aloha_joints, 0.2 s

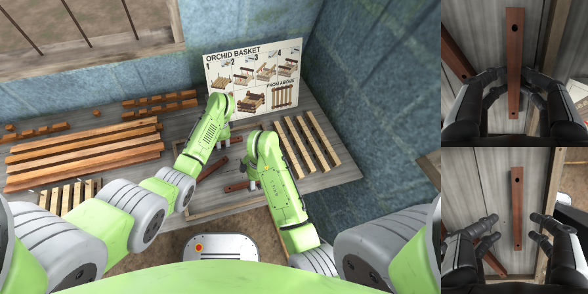R joints -17 -45 69 75 137 123 -41, 359 -115 863, 0 0 -100, -97 -25 0, 52, tips 18 -34 146, 18 34 147, -18 34 147, -18 -34 147. L joints -24 33 -11 74 141 117 -1, 534 -1 816, 0 0 -100, 97 26 0, 18, tips 18 16 147, 18 -18 146, -18 -18 146, -18 16 147. Torso joints 773. Base. Head 0 62. Camera 97 -1 1600, 47 0 -88, 0 -100 0
[-0.413, 0.569, -0.189, 1.287, 2.453, 2.046, -0.012, 0.14, 0.018, 0.016, 0.147, 0.018, -0.018, 0.146, -0.018, -0.018, 0.146, -0.018, 0.016, 0.147, -0.293, -0.785, 1.203, 1.316, 2.390, 2.155, -0.713, 0.41, 0.018, -0.034, 0.146, 0.018, 0.034, 0.147, -0.018, 0.034, 0.147, -0.018, -0.034, 0.147, 0.773, 0.000, 0.000, 0.000, -0.001, 1.081]

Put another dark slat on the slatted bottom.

[-0.413, 0.570, -0.189, 1.286, 2.453, 2.045, -0.012, 0.00, 0.018, -0.011, 0.132, 0.018, 0.019, 0.125, -0.018, 0.019, 0.125, -0.018, -0.020, 0.125, -0.292, -0.784, 1.203, 1.315, 2.390, 2.155, -0.713, 0.41, 0.018, -0.034, 0.146, 0.018, 0.033, 0.147, -0.018, 0.033, 0.147, -0.018, -0.034, 0.147, 0.773, 0.000, 0.000, 0.000, -0.001, 1.080]
